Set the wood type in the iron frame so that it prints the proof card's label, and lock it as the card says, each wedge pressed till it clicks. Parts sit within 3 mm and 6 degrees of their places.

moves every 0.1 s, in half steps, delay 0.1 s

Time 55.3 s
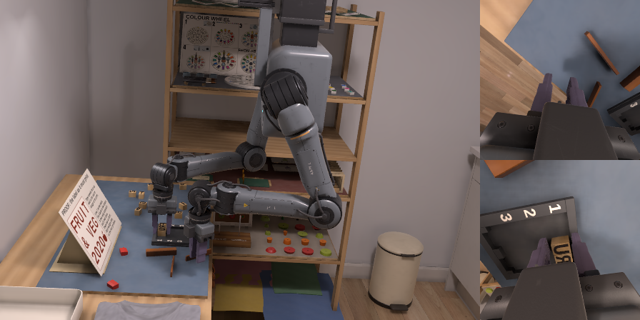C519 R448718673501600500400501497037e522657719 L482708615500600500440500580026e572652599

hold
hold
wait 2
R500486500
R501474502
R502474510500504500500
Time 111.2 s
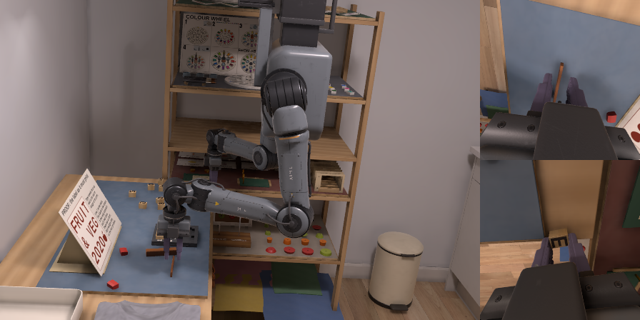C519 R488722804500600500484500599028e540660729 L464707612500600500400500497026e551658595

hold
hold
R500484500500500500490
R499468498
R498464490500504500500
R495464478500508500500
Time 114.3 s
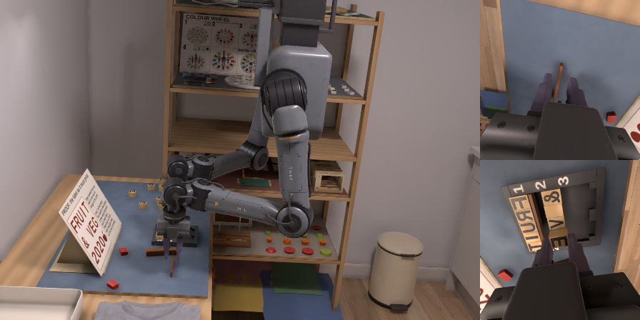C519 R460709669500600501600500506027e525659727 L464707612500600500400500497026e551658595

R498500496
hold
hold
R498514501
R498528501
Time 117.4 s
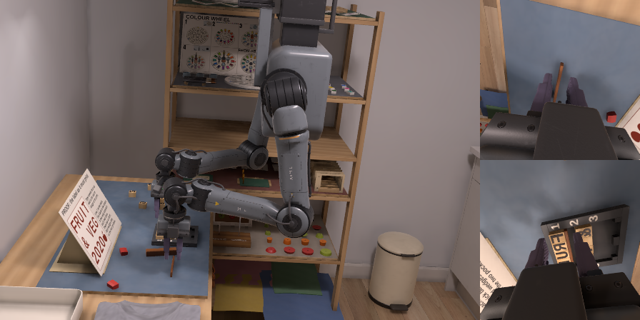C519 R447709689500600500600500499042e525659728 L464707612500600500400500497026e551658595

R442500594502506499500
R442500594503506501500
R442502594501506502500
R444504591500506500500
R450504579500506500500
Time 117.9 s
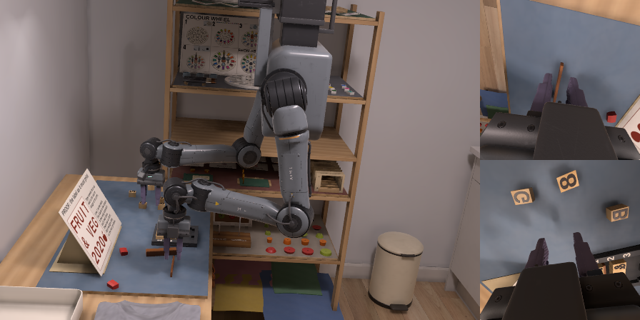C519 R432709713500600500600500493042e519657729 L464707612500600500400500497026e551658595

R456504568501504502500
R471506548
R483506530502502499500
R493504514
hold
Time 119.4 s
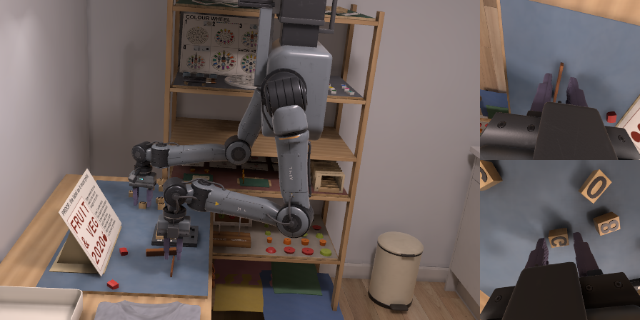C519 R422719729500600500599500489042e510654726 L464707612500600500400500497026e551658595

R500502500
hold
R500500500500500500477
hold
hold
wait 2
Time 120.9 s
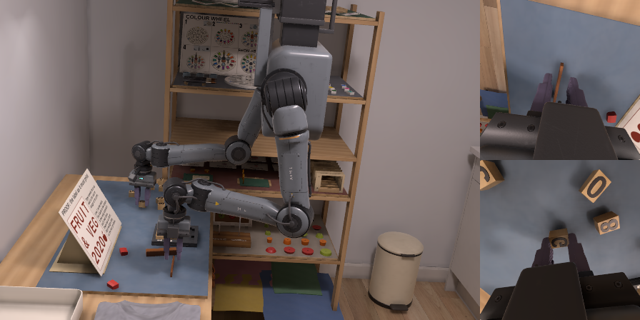C519 R422718730499600500599501489027e510655726 L464707612500600500400500497026e551658595

R512470479
R525472458499496498500
R536474438
R546480418500496500500
R553486404500494500500
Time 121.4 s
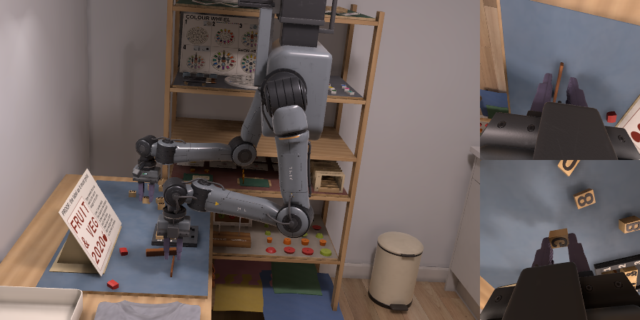C519 R428709718499600500600501491027e515656729 L464707612500600500400500497026e551658595

R557492398499492498500
R558496395499494498500
R558500395500494500500
R558502395500494500500
R557502398499494498500
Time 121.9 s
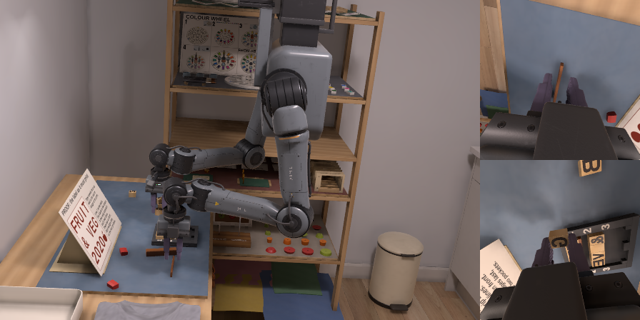C519 R444708689499600501600501497027e522658729 L464707612500600500400500497026e550658595

R556504400497492499500
R549506410
R542506424500496500500
R529506447500496500500
R516504468
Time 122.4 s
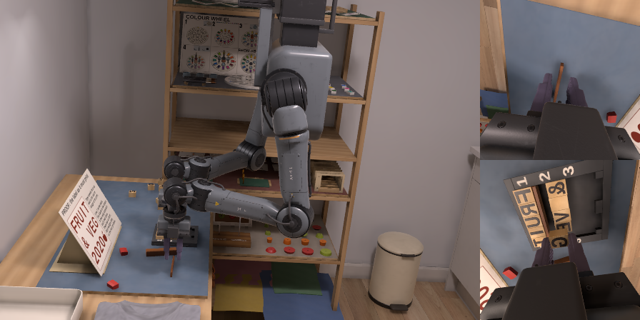C519 R458709665499600501600501503027e523658723 L464707612500600500400500497026e550658595

R509504485
hold
hold
hold
R498510501
R499522503
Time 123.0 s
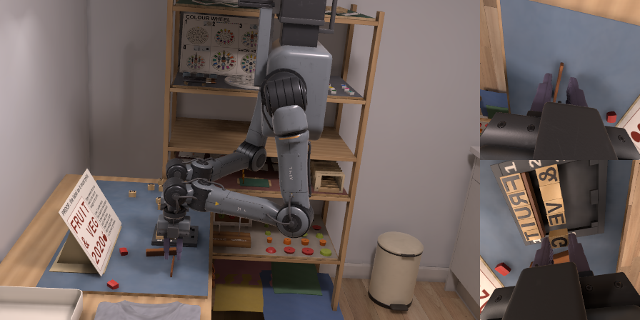C519 R459710662500600500600500503027e523658721 L464707612500600500400500497026e551658595

R501524502
R503518501
R499510503
R498504505
hold
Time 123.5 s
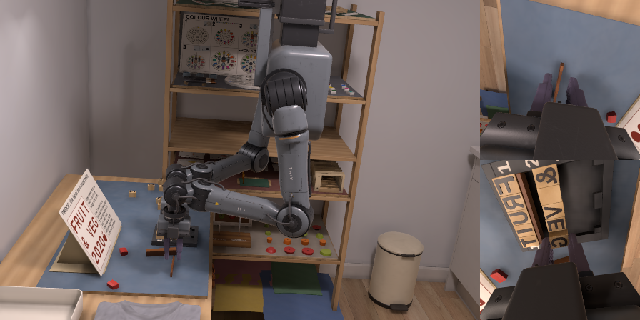C519 R459715663500600500600500503027e525658719 L464707612500600500400500497026e551658595

hold
R500504500
R500510500
R500512500
R500510500
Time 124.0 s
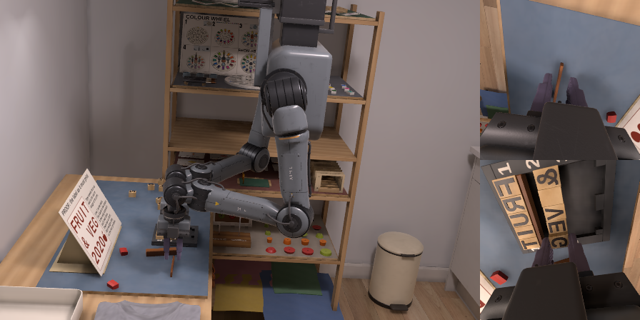C519 R459716663500600500600500503027e526658719 L464707612500600500400500497026e551658595

R500508500
hold
hold
hold
R500502500500500500510
R500502500500500500506
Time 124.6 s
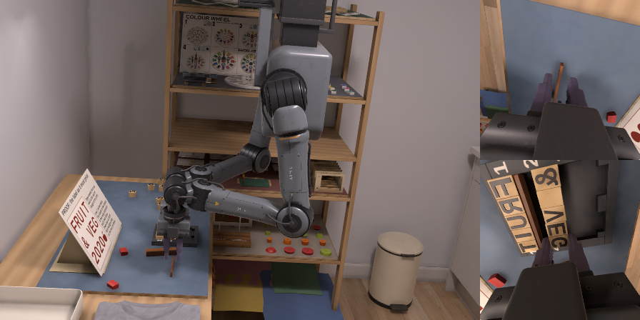C519 R459717663500600500600500503027e527658718 L464707612500600500400500497026e551658595

hold
hold
hold
hold
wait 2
R500486500 L498516538
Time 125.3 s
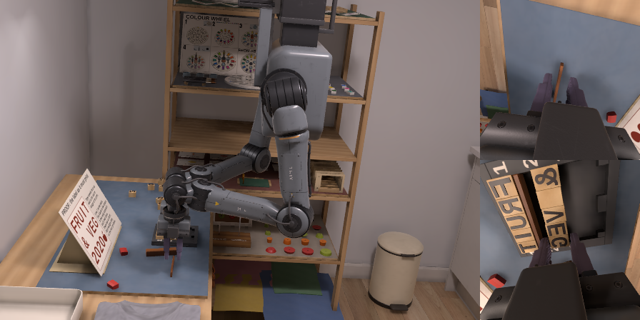C519 R459718663500600500600500503033e527658718 L464707612500600500400500497026e551658595

R501474502 L495528572
R495474513 L494520555
R489474514500498500509
R476470530
R457470557498496501500
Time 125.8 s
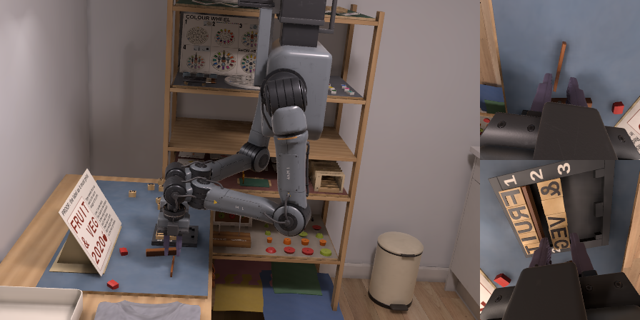C519 R459714667500600500600500503033e525658721 L463709623499600504400500497026e549659599

R447478587
R444490604500498500500 L499500498
R442494610
R440498610502498499500 L500498500498500501500
R440500610502496499500
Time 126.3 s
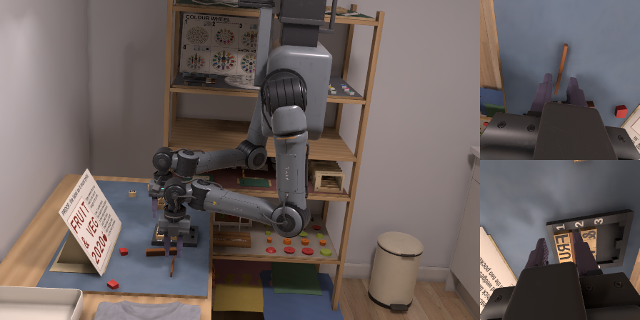C519 R445709690500600500600500505042e524658728 L463711623500600500400500497026e548659596

R439498609
R439500609501498502500 L500500500
R439500609501498502500
R440502610
R440502610500498500500
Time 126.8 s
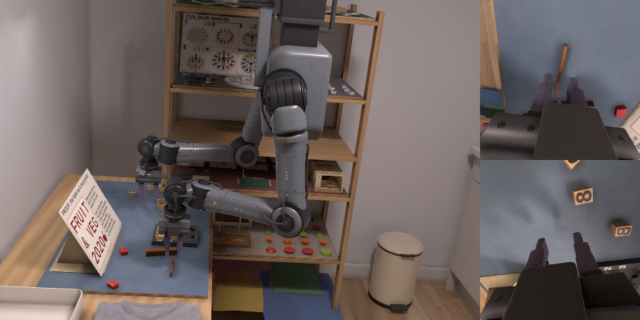C519 R428709720500600500600500508042e516656729 L463711622500600500400500497026e548658595

R439502609
R440502606503498501500
R449502596503496501500
R457504581
R470506555
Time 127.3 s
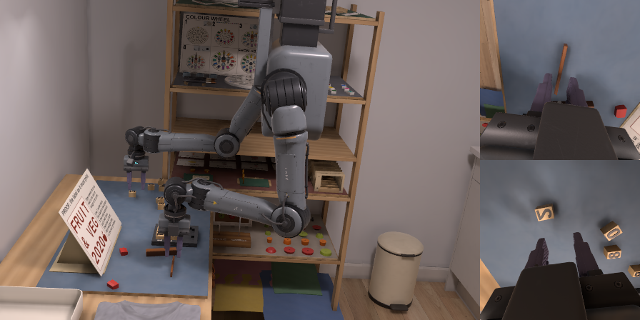C519 R412710750501600500599499510042e499649734 L463711623500600500400500497026e548658595

R480504533
R491502515
hold
hold
L500520500
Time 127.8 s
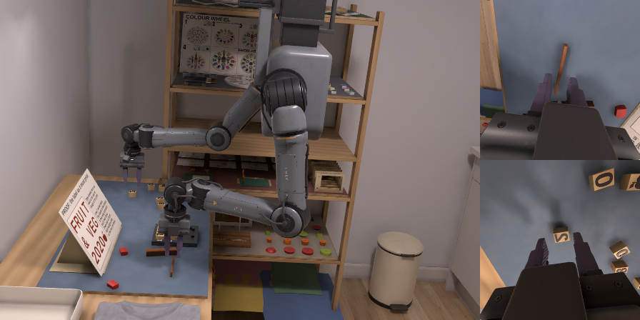C519 R407710758500600500599500511042e493645737 L463711623500600500400500497026e548658595

R500500500 L498538501
L500546500
L500542500
L502528499
L500514500
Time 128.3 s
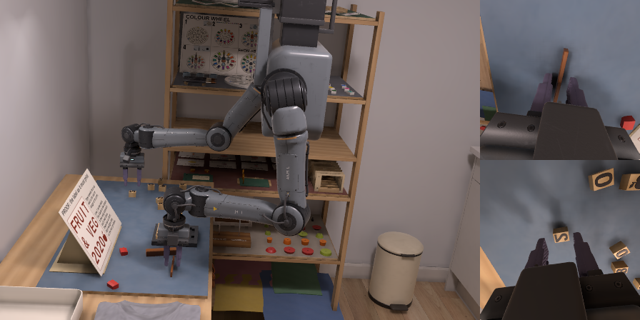C519 R407710758500600500599500510042e493645737 L463720622500600500400500497026e549659600

L500506500
hold
hold
L500500500500500500474
hold
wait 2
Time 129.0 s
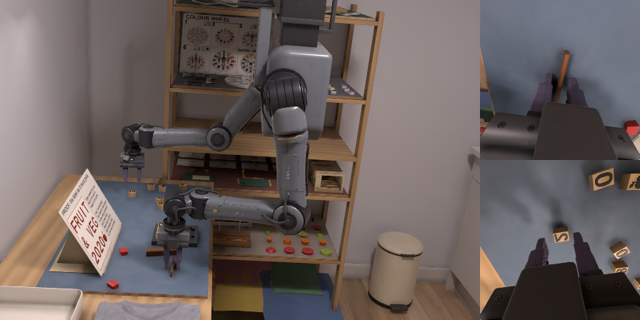C519 R407710758500600500599500510042e493645737 L463722623500600500400500497026e549659601

hold
hold
hold
hold
L500484500
L500470500
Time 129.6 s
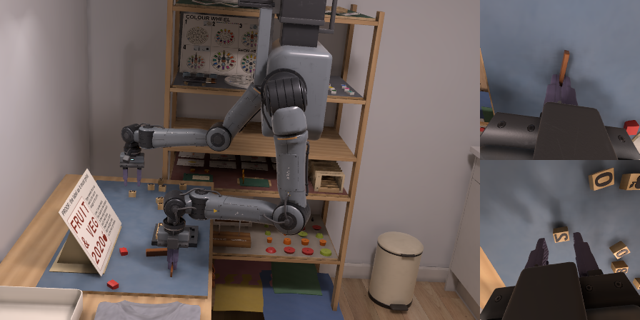C519 R407710758500600500599500510042e493645737 L463722623500600500400500497005e549659601

L501466508500502500500
L503470525500504500500
L505474550500506500500
L507474574502510499500
L510480599502514499500
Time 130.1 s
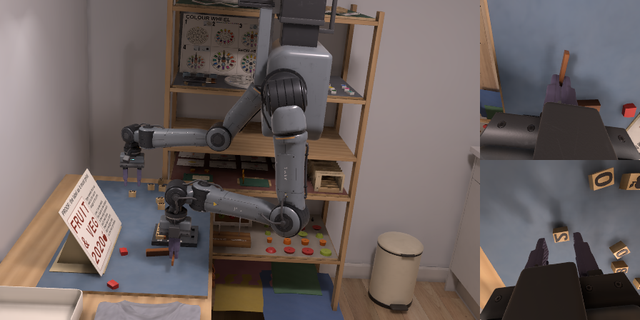C519 R407710758500600500599500510042e493645737 L464713628500600499400500500005e546659596

L511486618500516500500
L512496624500516500500
L513500621502516499500
L513504611502516499500
L509506593502514499500
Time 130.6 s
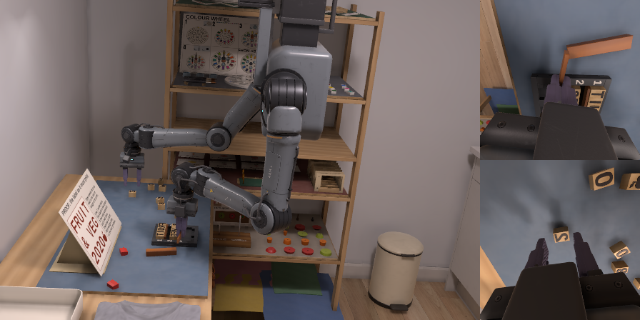C519 R407710758500600501599500510042e493645737 L467711659500600499401500514005e533660600

L505506564502508499500
L504506538502504499500
L504506518
hold
hold
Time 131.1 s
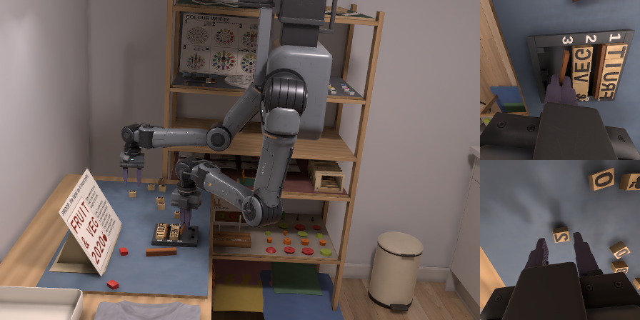C519 R407710758500600500599500510042e493645737 L468712675500600500402500522005e528659609

hold
L500514500
L500528500498502501500
L501528502
L500524500501498502500
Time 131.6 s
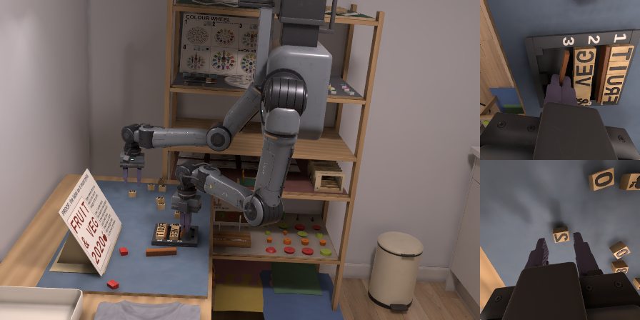C519 R407710758500600500599500510042e493645737 L468716675500600499403500523005e529660610

L499516498501488502500
L497510499500480500500
L494504501500474500500
L494502501500474500500
L494502501500480500500
